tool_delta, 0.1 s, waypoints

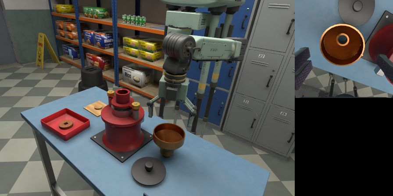R 92 356 518, 0 100 0, -96 0 26, 120. Camera 512, 2 47 88, 100 -5 0

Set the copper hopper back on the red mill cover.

R501497535500500491499
